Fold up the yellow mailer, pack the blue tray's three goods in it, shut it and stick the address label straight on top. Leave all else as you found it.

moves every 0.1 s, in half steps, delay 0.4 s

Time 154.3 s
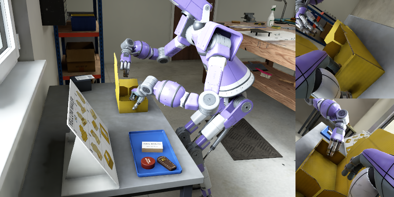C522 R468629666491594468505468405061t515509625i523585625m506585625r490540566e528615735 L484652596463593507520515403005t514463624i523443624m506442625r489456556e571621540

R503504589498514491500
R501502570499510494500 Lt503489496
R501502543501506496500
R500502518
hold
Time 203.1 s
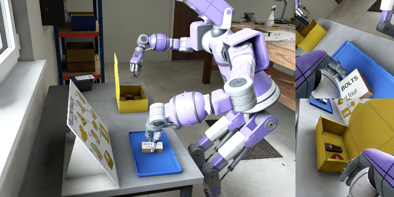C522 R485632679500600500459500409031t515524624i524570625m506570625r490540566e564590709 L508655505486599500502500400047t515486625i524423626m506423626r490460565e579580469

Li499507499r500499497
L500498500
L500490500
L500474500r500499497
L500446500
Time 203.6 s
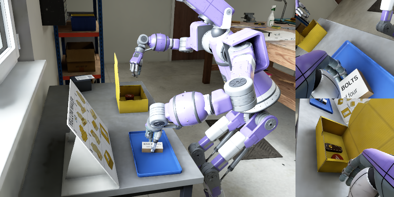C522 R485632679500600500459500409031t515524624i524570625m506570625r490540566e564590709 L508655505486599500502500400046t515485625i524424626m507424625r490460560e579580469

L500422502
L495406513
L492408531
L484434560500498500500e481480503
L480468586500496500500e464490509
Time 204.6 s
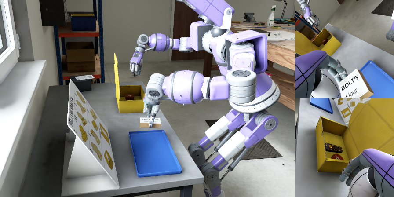C522 R485632679500600500459500409031t515524624i524570625m506570625r490540566e564590709 L505631519486599499504500400046t515485625i524424626m507424625r490458556e578573468

L476500605502494500500e433502540
L476500605e430498546
L474500605500496502500e429500554
L474500605500494500500e432502558
L474500603502494500500e435500563
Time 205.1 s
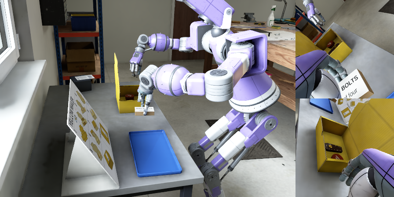C522 R485632679500600500459500409031t515524624i524570625m506570625r490540566e564590709 L499631544486599498508500400046t515485625i524424626m507424625r490458556e562575475

L474500607502494500500
L474502605500496502500
L472502603500496502500
L472504603500496502500e449500584
L472504603502494500500e455498589
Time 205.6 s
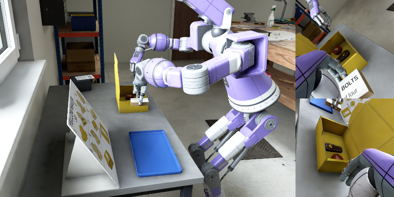C522 R485632679500600500459500409031t515524624i524570625m506570625r490540566e564590709 L492632574487599498513500401046t515485625i524424626m507424625r490458556e544575489

L473502601
L478504585500496500500
L484504560500496502500
L490502531
L496500509
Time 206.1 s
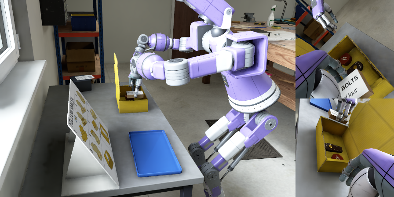C522 R485632679500600500459500409031t515524624i524570625m506570625r490540566e564590709 L485633600487599497517500402046t515485625i524424626m507424625r490458556e530576511

L500498500
hold
L500502498
L500518500
L500536500
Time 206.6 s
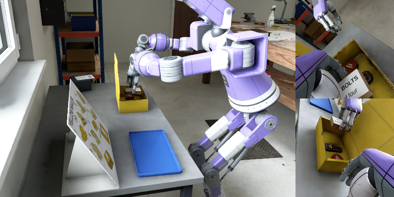C522 R485632679500600500459500409031t515524624i524570625m506570625r490540566e564590709 L482633611486599497519500402046t515485625i524424626m507424625r490458556e525577524

L500554500
L500564500e505532507
L502568500e504532511
L500564500e506532511
L500550500e506528509
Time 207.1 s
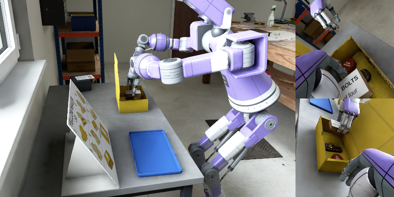C522 R485632679500600500459500409031t515524624i524570625m506570625r490540566e564590709 L482638611486599497519500402046t515485625i524424626m507424625r490458556e526579524

L500534500e503520507
L500518500e502510502
L500510500
L500504500
hold
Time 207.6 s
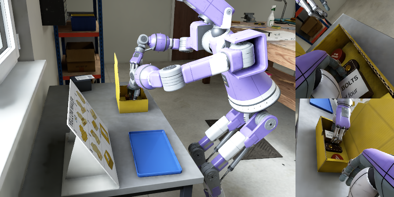C522 R485632679500600500459500409031t515524624i524570625m506570625r490540566e564590709 L482654611486599497519500402046t515485625i524424626m507424625r490458556e527587527

hold
Rt500502500 Lt500492499i500504499m499504499r500499500
Rt501507499i499497500m500498500r500500499 Lt501500500i501500500m500501500r500500501
Rt500502500i500499500m501500500r500500501 Lt500501500i500499500m500499500r500501500
Rt500506499i500497500m500497500r500500499 L500500498t500501500i500498500m500498500r500501500
Rt500497500i500501500m500500501r500500501 Lt500502500i499498500m500498500
Lt500502500i500497500m500497500
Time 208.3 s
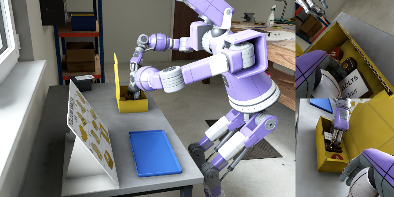C522 R485632679500600500459500409031t515524624i524570625m506570625r490540566e564590709 L482656611486599497519500402046t515485625i524424626m506424625r490458556e527589527

Rt500496501i500501500m500501500 Lt500504500i500494500m500494500r500501503
Lt500501500i500496500m500496500r500501505
Lr501502506
Lr500501506
Lr500500505
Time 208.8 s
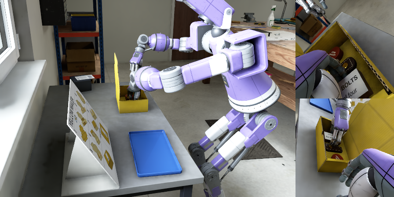C522 R485632679500600500459500409027t515527624i523568625m506569626r490540566e564590709 L482656611486599497519500402052t515488625i524421626m506421626r490458556e527589527

L500500498
L501492496
L501478496
L500450498
L500418500
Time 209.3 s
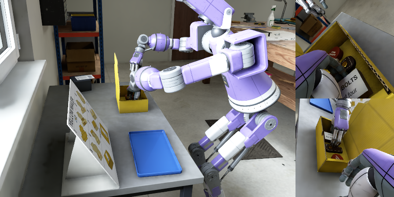C522 R485632679500600500459500409029t515525624i524569625m506569625r490540566e564590709 L482656611486599497519500402057t515489625i524417626m506417626r490460564e527589527

R500498490500498500500 L502404488500498500500e493442474
R500498469498494502500 L508408469500490502500
R499496443495490503500 L517436442497482506500
R498494416495486503500 L522462417497472507500
R498492402495484505500 L527484403496468509500
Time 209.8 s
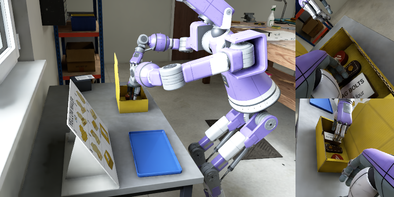C522 R485632679500600500459500409029t515525624i524569625m506569625r490540566e564590709 L482649610486599497519500402057t515489625i524417626m506417626r490460566e527584524

R498492394493482505500 L528488395496466509500
R499492396493482505500 L528488397496468509500e550488418
R497490398493482505500 L528488397494466509500
R497490400493484505500 L527488401494466509500
R497492398491482504500 L527490399494466509500
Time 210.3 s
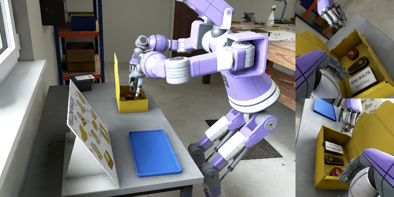C522 R485631663497600497468496405029t515525624i524569625m506569625r490540566e560592708 L486631594481598492537500407057t515489625i524417626m506417626r490460566e531573507

R497492396491482504500 L528488397496466509500
R499492398493482505500 L527488399496468509500e568494442
R497492398493482505500 L525488399494468509500e569492448
R497492400493484505500 L525488401494468509500e573494451
R497492400493484505500 L525490401496466509500e576496455
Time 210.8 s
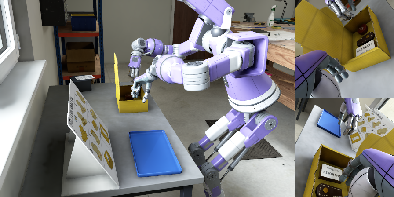C522 R484629636494599490484489402029t515525624i524569625m506569625r490540566e550601699 L493628567476595482563501422057t515489625i524417626m506417626r490460566e546572487

R499492400493482505500 L527490399496466509500e578498462
R499492410493484505500 L523488409494470509500e571494469
R499494429495488505500 L517490430495478507500
R499498453495492503500 L511496455497484504500
L506498481
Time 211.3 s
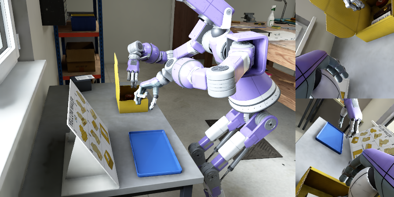C522 R483627609493598483500483401029t515525624i524569625m506569625r490540566e537609684 L500625541475593472582506444057t515489625i524417626m506417626r490460566e565571473

R498500498 L501500496
hold
hold
hold
hold
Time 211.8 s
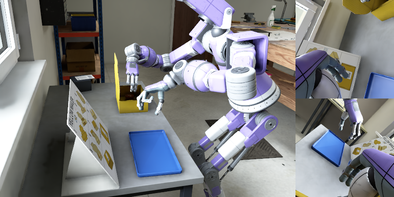C522 R483626593492597478510479403029t515525624i524569625m506569625r490540566e531611673 L504623525476591465591509459057t515489625i524417626m506417626r490460566e578571468

B500498500
B499494500
B498488500
B497483500
B497478500
B497474500
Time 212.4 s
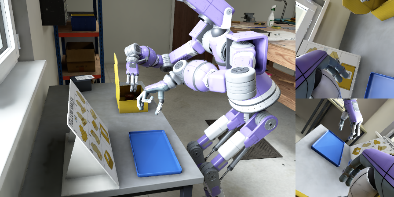C522 R483626594492597478510479403029t515525624i524569625m506569625r490540566e531611673 L504623525476590465591509459057t515489625i524417626m506417626r490460566e577571468

B496470501
B495467501
B495464501
B495462500
B495461500
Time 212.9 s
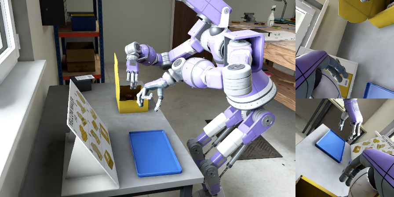C522 R482626603492597478510479403029t515525624i524569625m506569625r490540566e530611683 L504623534476590465591509459057t515489625i524417626m506417626r490460566e577571477

B495462500
B494462501
B494462501
B495463501
B496465500
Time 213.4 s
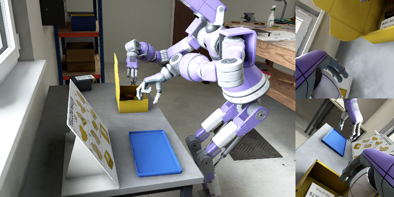C522 R481626624492597478510479403029t515525624i524569625m506569625r490540566e529611701 L502623555476590465591509459057t515489625i524417626m506417626r490460566e576571496

B496468500
B496472500
B496475500
B497479500
B498484500
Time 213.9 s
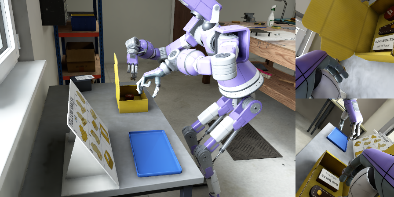C522 R480626643492597478510479403029t515525624i524569625m506569625r490540566e528611721 L502623574476590465591509460057t515489625i524417626m506417626r490460566e576571516

B498489501
B499493501
hold
hold
hold
